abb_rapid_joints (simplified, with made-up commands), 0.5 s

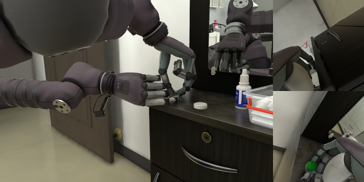R joints 59 61 80 99 -117 80 82, 694 -406 643, 4 -1 -100, 76 -65 4, 11, tips 16 32 139, 28 68 144, 6 48 137, -9 37 58, -24 36 52. L joints 3 105 72 76 -137 7 -54, 669 -405 633, 79 -60 -14, 61 80 2, 18, tips 12 -16 140, 15 -62 140, 7 -37 66, -9 -36 57, -23 -35 52. Torso joints 181. Camera 92 -680 789, 81 54 -21, 55 -84 -4
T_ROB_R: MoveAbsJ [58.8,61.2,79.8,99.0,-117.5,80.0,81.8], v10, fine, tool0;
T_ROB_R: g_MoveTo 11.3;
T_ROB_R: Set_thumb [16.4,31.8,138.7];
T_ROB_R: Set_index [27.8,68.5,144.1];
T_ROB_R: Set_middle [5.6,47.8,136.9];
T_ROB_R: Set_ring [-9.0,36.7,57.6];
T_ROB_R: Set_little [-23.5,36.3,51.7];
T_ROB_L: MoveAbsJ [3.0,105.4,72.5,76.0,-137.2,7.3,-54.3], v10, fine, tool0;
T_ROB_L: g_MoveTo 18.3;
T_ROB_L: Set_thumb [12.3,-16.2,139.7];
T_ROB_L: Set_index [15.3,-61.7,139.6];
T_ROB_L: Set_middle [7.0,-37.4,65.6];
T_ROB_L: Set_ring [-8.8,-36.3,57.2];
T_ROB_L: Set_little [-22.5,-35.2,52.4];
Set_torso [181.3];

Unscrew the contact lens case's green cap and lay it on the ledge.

T_ROB_R: MoveAbsJ [58.8,61.2,79.8,99.1,-117.4,79.9,81.7], v10, fine, tool0;
T_ROB_R: g_MoveTo 0.0;
T_ROB_R: Set_thumb [18.7,33.7,137.4];
T_ROB_R: Set_index [22.2,48.5,138.2];
T_ROB_R: Set_middle [6.5,57.8,141.9];
T_ROB_R: Set_ring [-9.0,36.7,57.7];
T_ROB_R: Set_little [-23.5,35.9,51.2];
T_ROB_L: MoveAbsJ [2.8,104.9,71.9,75.9,-136.6,6.8,-54.3], v10, fine, tool0;
T_ROB_L: g_MoveTo 3.5;
T_ROB_L: Set_thumb [12.6,-26.9,138.5];
T_ROB_L: Set_index [16.7,-55.1,137.8];
T_ROB_L: Set_middle [7.0,-37.4,65.5];
T_ROB_L: Set_ring [-8.8,-36.4,57.5];
T_ROB_L: Set_little [-22.5,-35.3,53.2];
